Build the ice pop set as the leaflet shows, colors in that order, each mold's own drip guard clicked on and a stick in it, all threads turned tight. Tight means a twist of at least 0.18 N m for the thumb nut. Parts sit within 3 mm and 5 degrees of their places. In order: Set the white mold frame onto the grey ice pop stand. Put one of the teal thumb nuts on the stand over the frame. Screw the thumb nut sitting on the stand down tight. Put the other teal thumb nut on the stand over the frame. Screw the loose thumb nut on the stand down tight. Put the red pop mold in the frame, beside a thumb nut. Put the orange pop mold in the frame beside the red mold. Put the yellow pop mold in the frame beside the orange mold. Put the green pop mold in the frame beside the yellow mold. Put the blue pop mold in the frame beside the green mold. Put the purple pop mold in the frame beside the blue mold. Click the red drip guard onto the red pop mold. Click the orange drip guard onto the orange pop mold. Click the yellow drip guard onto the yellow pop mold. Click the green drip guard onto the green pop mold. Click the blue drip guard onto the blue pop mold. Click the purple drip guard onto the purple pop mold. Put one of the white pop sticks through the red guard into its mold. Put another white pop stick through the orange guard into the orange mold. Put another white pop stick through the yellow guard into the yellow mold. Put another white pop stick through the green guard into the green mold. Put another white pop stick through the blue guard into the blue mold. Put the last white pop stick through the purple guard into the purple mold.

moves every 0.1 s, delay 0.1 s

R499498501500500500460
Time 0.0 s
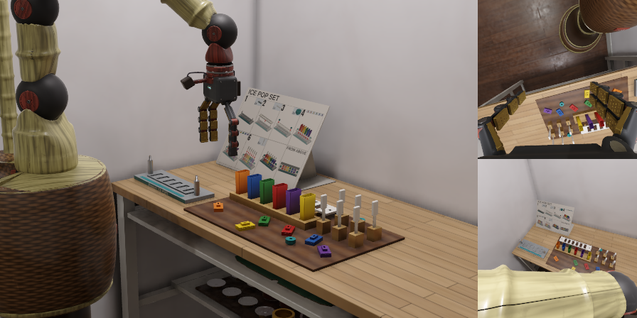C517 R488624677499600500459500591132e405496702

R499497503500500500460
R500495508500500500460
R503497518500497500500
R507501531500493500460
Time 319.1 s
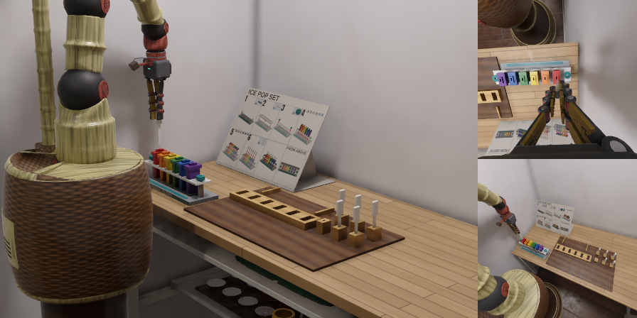C517 R435640842500600499441501581007e412497770

hold
hold
hold
R500499497
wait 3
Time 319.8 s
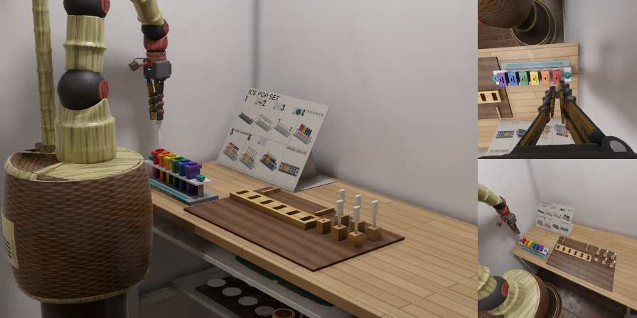C517 R435640841500600499441501581007e412497770

hold
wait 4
R499502497
R499507497
R499508497
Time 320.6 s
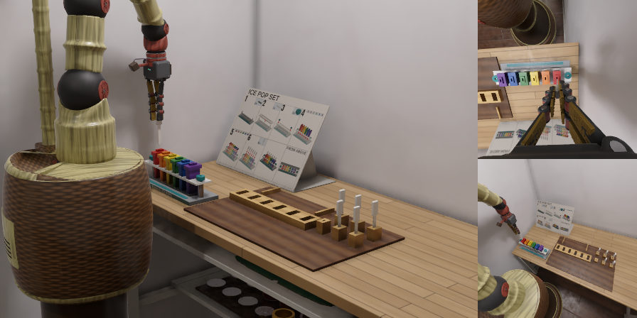C517 R435641841500600499441501581007e412497771

R500506498
R500504499
R499505498
R499503498
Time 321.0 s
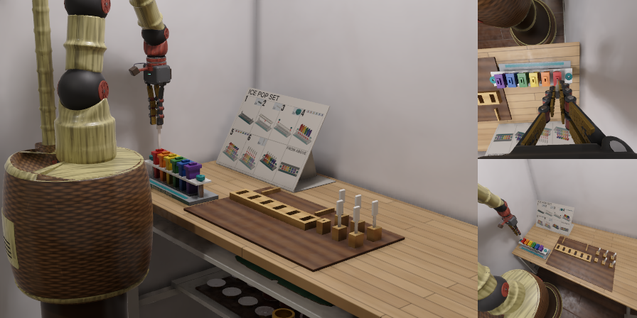C517 R435644841500600499441501581007e412498773

hold
hold
R500503499
R500510499
R500520499
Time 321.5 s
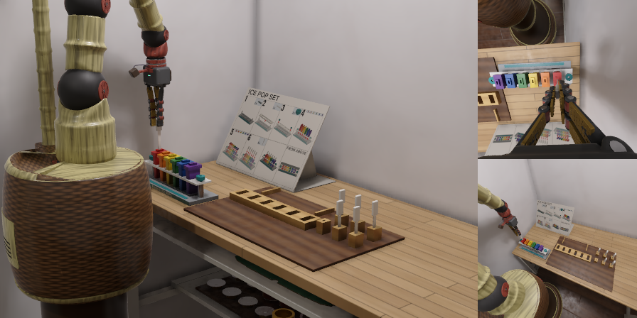C517 R435646841500600499441501581007e413499774

R499526499
R499527498
R500523498
R500516498
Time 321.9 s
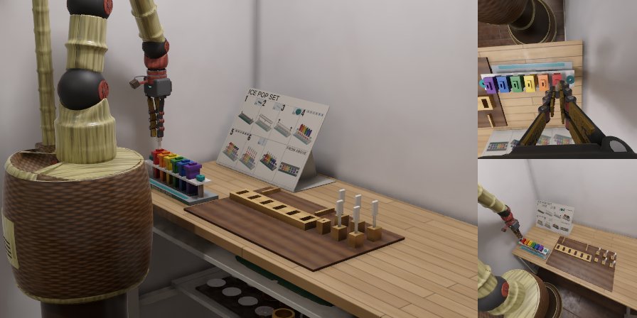C517 R435657841500600499441501581007e415504782

R500509499
hold
hold
R499499498501500500500
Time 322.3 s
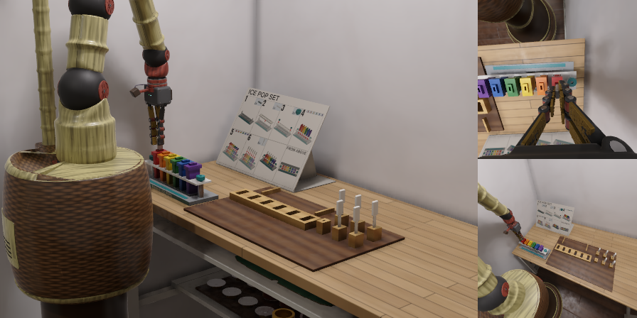C517 R435661841500600499441501581007e416505783

hold
hold
hold
R500499499500500500515
hold
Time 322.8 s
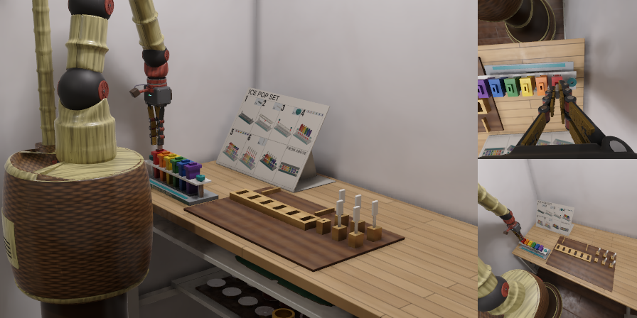C517 R435661840500600500441500581007e416505783

hold
hold
hold
hold
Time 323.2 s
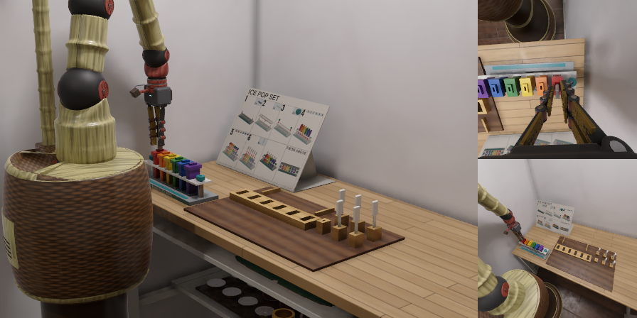C517 R435661841500600500441500581022e416505783

R499495498
R499489498
R500481498500500500508
R503473496
